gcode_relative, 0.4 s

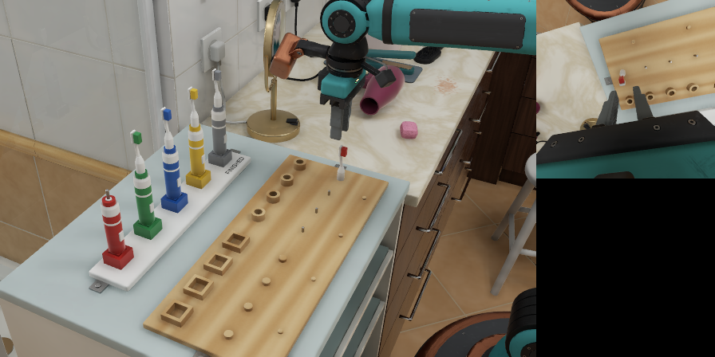R 507 114 118, 0 0 -100, -21 98 0, 27. Camera -32 1012 735, 51 -64 -58, -78 -63 1

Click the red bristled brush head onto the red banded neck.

G91 G1 X-2.1 Y-2.7 Z-11.6
